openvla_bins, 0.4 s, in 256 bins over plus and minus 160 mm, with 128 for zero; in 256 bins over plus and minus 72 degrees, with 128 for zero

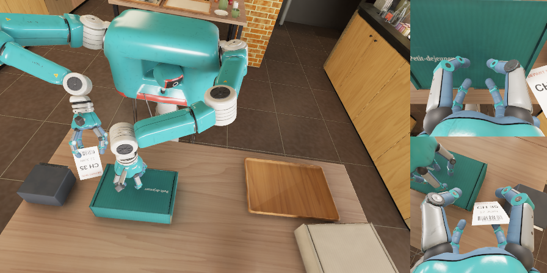R -375 46 727, 10 98 20, -89 0 45, 78, tips 0 -46 123, 46 0 123, 0 45 123, -46 0 123. L -249 145 746, -15 64 75, -73 44 -52, 44, tips 0 28 123, 29 0 123, 0 -29 123, -28 0 123. Base. Camera 1636, 13 -65 -75

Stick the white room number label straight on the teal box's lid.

128 128 128 128 128 128 158 128 128 128 128 128 128 128 128 128 128 128 128 126 133 140 128 128 128 90 128 128 128 128 128 128 128 128 128 128 128 128 128 128 128
